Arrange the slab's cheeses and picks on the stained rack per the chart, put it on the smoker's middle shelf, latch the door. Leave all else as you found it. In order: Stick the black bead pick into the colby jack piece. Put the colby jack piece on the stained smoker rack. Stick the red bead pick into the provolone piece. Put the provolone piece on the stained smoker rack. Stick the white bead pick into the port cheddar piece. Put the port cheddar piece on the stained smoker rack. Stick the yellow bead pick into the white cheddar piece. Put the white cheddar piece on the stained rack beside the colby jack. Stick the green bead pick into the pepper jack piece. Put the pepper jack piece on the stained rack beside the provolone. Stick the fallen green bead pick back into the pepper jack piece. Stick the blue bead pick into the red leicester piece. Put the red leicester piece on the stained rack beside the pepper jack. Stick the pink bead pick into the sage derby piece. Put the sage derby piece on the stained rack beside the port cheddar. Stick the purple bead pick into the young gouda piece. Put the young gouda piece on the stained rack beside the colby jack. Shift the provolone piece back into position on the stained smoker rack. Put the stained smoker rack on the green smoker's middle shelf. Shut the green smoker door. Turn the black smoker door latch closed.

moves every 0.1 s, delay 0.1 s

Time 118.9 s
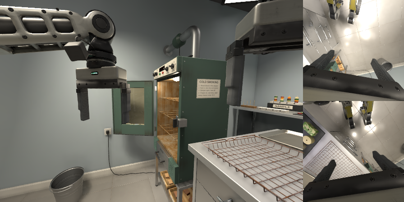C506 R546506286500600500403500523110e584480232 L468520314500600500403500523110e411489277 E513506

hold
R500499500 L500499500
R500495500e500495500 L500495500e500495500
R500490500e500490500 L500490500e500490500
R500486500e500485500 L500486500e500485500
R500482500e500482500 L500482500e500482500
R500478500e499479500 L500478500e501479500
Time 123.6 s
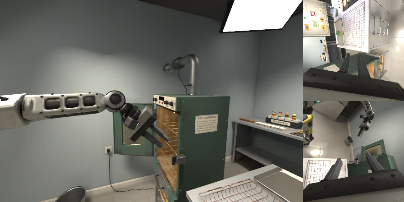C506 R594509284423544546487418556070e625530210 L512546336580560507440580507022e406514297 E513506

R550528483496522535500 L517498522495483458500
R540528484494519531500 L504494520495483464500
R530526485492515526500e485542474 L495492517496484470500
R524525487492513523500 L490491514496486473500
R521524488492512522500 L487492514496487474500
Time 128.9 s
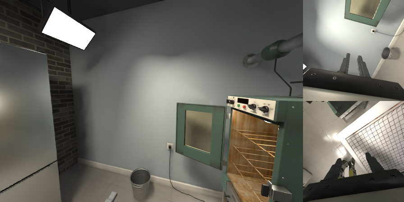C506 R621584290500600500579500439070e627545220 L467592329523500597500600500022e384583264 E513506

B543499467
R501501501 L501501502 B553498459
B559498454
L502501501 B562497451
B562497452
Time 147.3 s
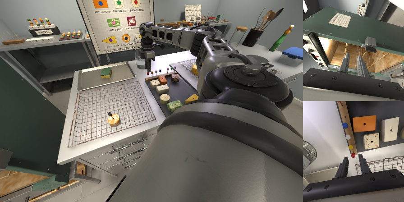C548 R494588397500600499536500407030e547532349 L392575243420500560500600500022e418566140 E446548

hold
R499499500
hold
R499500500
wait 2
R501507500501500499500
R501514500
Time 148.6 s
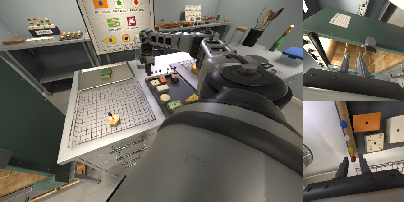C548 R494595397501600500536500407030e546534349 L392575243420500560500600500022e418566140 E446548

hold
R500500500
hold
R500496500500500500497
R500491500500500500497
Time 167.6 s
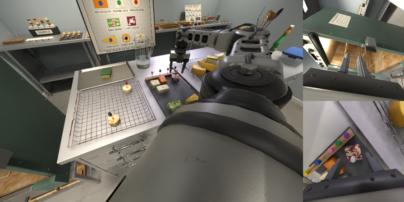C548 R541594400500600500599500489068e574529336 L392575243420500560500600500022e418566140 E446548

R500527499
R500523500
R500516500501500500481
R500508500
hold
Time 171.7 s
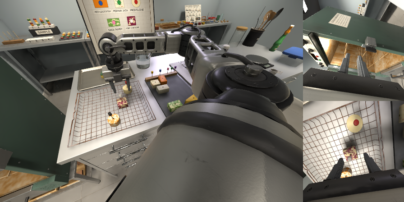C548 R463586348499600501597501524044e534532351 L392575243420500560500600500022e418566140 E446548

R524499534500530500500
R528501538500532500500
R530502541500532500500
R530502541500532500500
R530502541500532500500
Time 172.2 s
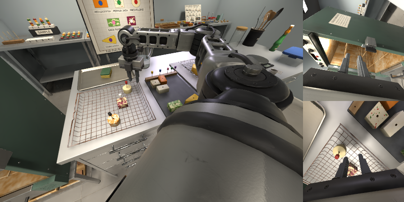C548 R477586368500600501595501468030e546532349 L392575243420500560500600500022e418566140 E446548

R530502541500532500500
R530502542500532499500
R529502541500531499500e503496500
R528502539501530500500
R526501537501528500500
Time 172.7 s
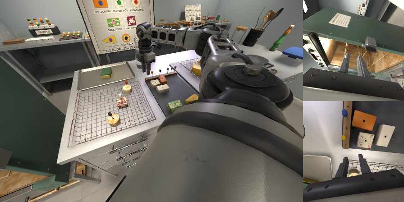C548 R493587390500600500561500420030e551532347 L392575243420500560500600500022e418566140 E446548

R521501528500522500500
R513501518500514500500
R506501509501507499500
hold
R500500500
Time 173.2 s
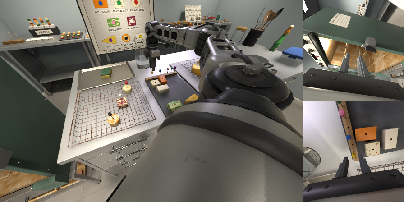C548 R501588401501600500534500406030e550531348 L392575243420500560500600500022e418566140 E446548

hold
R500501500
R500507499500499501500
R499514499
R500517499499500501500
R500516500
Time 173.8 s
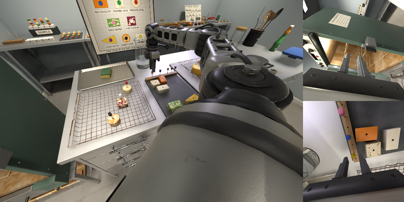C548 R501590400500600501535501406030e551532348 L392575243420500560500600500022e418566140 E446548

R500511500
R499505500500500500479
hold
R500500500
hold
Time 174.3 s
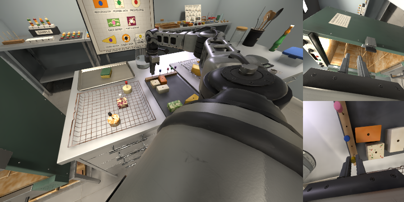C548 R501595400500600500535500406013e550533348 L392575243420500560500600500022e418566140 E446548

hold
R500496500
R500491500
R500483500
R501477500501499500500
R503477495501493500500
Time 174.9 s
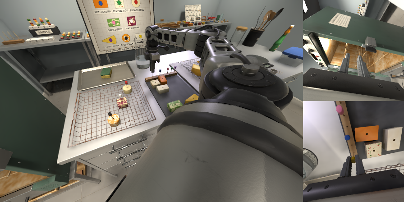C548 R501590400499600500535500406013e550533348 L392575243420500560500600500022e418566140 E446548

R506482489500484500500
R509490482499474500500
R512496477499467500500
R514499474500463500500
R514499473500463500500
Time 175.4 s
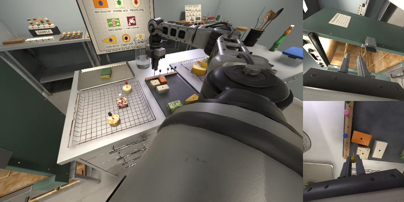C548 R505584392499600500571501429013e558531345 L392575243420500560500600500022e418566140 E446548

R514499474500463500500
R513499474499463500500
R513499474499462500500
R513498474500462500500
R513498476500463500500
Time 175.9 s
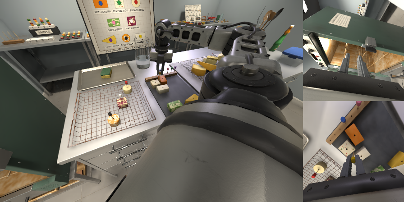C548 R512583377499600500600501491013e571529338 L392575243420500560500600500022e418566140 E446548

R511500479500465499500
R508506486500478499500
R504510493499492500500
R502507497e502503499
R501503499
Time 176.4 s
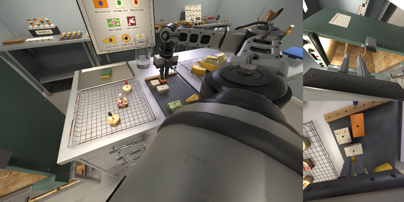C548 R516585369500600499595500531013e578528333 L392575243420500560500600500022e418566140 E446548

hold
hold
R499502501
R499504502
R499507502
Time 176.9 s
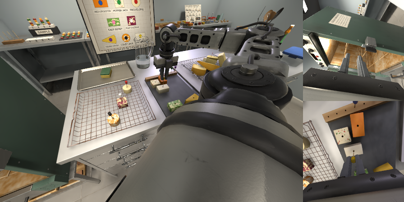C548 R516585369500600499595500531013e578528332 L392575243420500560500600500022e418566140 E446548

R500509501
R500511500
R500511500
R500509500
R500506500500500500540
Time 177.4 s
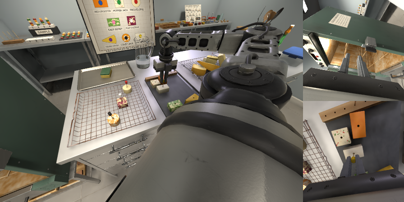C548 R516590370500600499595500531013e578528333 L392575243420500560500600500022e418566140 E446548

R500503500500500500540
R500500500500500500540
R500499500500500500533
hold
hold
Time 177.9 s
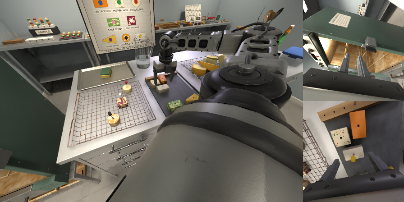C548 R516591370500600499595500531086e578528333 L392575243420500560500600500022e418566140 E446548

R500506499501500500500
R500513499
R501522499
R500527500
R500524500
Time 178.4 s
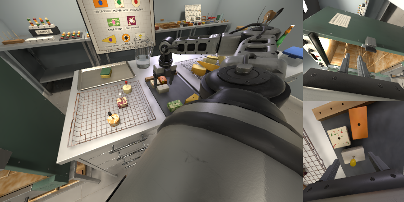C548 R517598370500600500595500531086e577528333 L392575243420500560500600500022e418566140 E446548

R500516500501500500481
R501508500
hold
hold
R500501500499500500497
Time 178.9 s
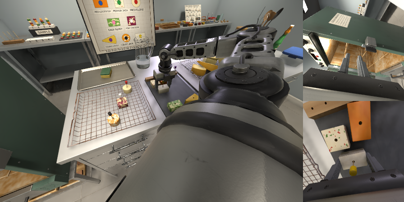C548 R517604370500600501595500531069e576529334 L392575243420500560500600500022e418566140 E446548

R500494500
R498486497
R487481485
R476482470
R466489459500499500500
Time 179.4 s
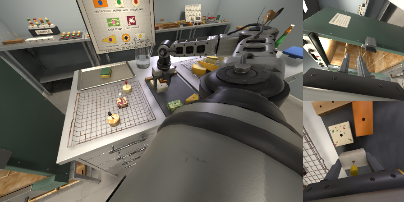C548 R513598365500600500595500531069e577528334 L392575243420500560500600500022e418566140 E446548

R461496453
R459499450
R459499450500499500500e467505521
R459500450e459504522
R460502451
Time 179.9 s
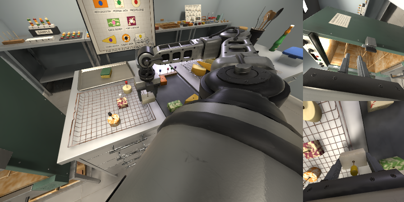C548 R492597340500600501595500533069e566532341 L392576243420500560500600500022e418567140 E446548

R467509458
R474516468499499500500
R485520482
R495519494
R500513500
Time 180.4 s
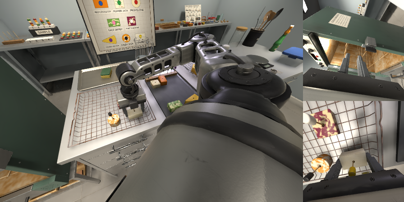C548 R478604323501600500594499534069e545537349 L392575243420500560500600500022e418566140 E446548

R500507501500500501513
R500502500
hold
hold
hold
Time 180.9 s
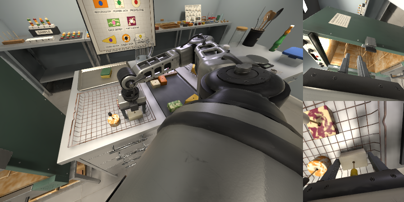C548 R478606323500600500594500533082e544538349 L392575243420500560500600500022e418566140 E446548

hold
hold
R500492500
R500481500
R501468502
R503460505500501500460
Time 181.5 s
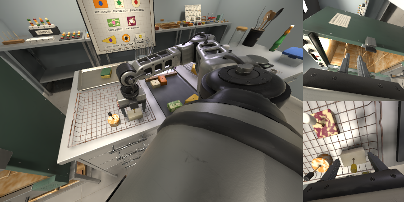C548 R478601324500600500594500533082e545537349 L392575243420500560500600500022e418566140 E446548

R508467512500506499460
R513481520500511499465
R519493531499516500500
R525498540500520500500
R529500545500522500500
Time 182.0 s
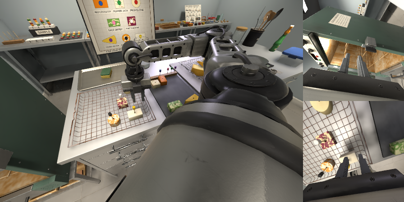C548 R485589334500600500599500515030e554532346 L392575243420500560500600500022e418566140 E446548

R530500547500523500500
R530499549500524500500
R530499549500524500500
R530499549500524500500
R531500549501524499500
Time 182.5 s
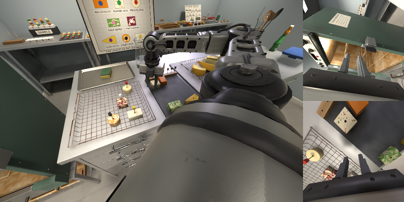C548 R501589360500600499596500472030e569530339 L392575243420500560500600500022e418566140 E446548

R531500548501524499500
R530499548501524500500
R530499549500524500500
R530499549500523500500
R530499548501523499500
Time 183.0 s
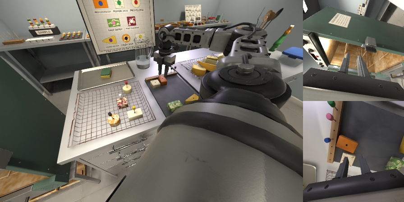C548 R518588386500600499574500433030e572529338 L392575243420500560500600500022e418566140 E446548

R530499548501523499500
R528500547501523500500
R526500544500521500500e475501513 Le499500500
R520500533500516499500
R512498522501510499500
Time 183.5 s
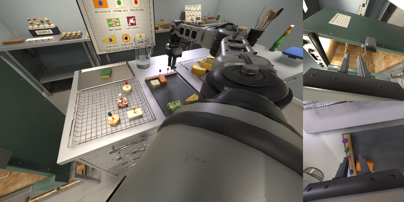C548 R534588410499600499541499409030e563531343 L392575243420500560500600500022e418566140 E446548

R505500510501505499500
hold
hold
hold
R499507501
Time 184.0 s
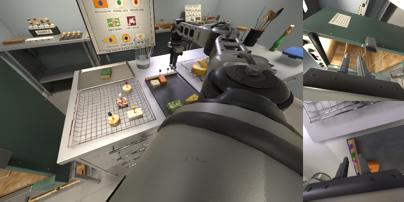C548 R536588414500600500535500406030e558531345 L392575243420500560500600500022e418566140 E446548

R499514502501500501500
R499517501
R500516500
R500510500
R500505500500500500480
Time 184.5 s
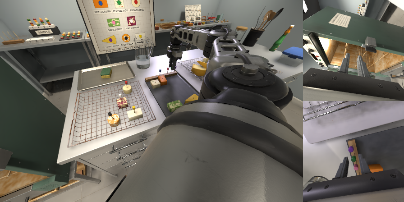C548 R536595414500600500535501406030e557532345 L392575243420500560500600500022e418566140 E446548

hold
hold
hold
hold
R500496501
R500491501
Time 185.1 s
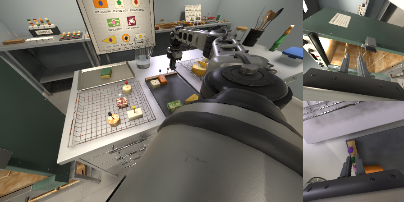C548 R536595414500600500535500406013e557532345 L392575243420500560500600500022e418566140 E446548

R499483501
R499475501
R498467500
R496462496
R487463485
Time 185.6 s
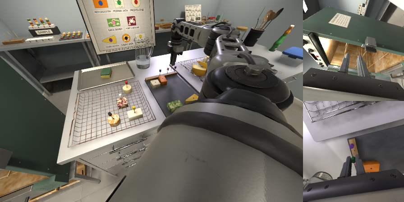C548 R535585414499600501535501406013e558530345 L392575243420500560500600500022e418566140 E446548

R476470474499501500500
R468488466499502500500
R464507461
R462517459499502500500
R462519460
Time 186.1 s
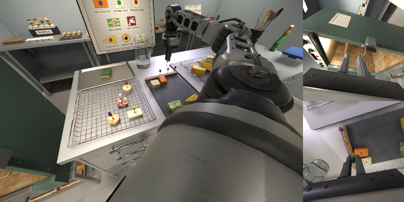C548 R522574400500600501534501406013e565529342 L392575243420500560500600500022e418566140 E446548

R465519464499502500500
R470518469
R481517480
R492514491500500501500
R498509497
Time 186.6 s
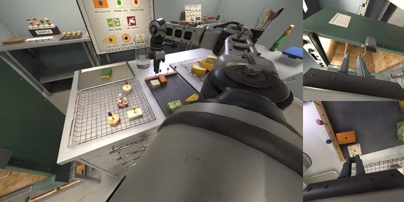C548 R506584383500600500531500405013e565530342 L392575243420500560500600500022e418566140 E446548

hold
hold
hold
R502501501
R502503501
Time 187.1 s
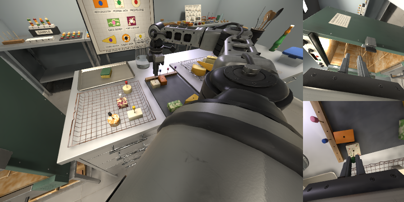C548 R505586383500600500531501405013e565530342 L392575243420500560500600500022e418566140 E446548

R502507501
R501509500
R501511500
R500512500
R500510500
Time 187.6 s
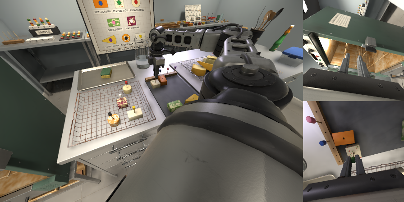C548 R506590383500600500531500405013e565531342 L392575243420500560500600500022e418566140 E446548

R500507500500500500540
R500502500500500500540
R500500500500500500540
R499499500
hold
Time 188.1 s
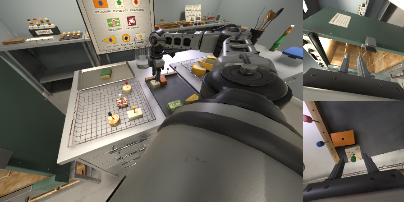C548 R506593383500600500531500405067e565531342 L392575243420500560500600500022e418566140 E446548

hold
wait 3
R500505500
R499512499
R499522499
R499527500499501499500
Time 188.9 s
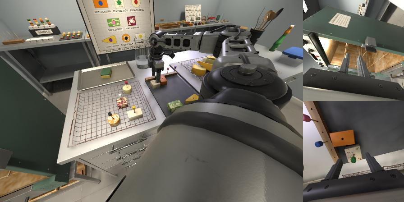C548 R506595383500600500531500405067e565531342 L392575243420500560500600500022e418566140 E446548

R500524500
R500517500500500500481
R501509500
hold
hold
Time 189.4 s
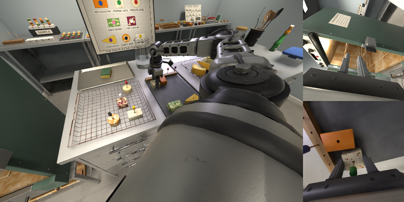C548 R506605383500600500530500405051e563533343 L392575243420500560500600500022e418566140 E446548

R500499500
R500493500
R499483500
R496466499
R491454497500499500500
